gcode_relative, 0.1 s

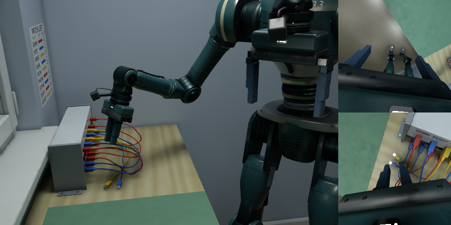R 457 -422 169, 34 -7 -94, -12 -99 3, 23. L 524 181 426, 0 0 -100, 0 -100 0, 110. Base. Camera 1074 430 615, -68 -65 -33, -68 73 -4

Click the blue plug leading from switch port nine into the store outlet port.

T1 G91 G1 X-2.4 Y5.2 Z-4.3 A-0.4 B-0.4 C4.1 S22.7
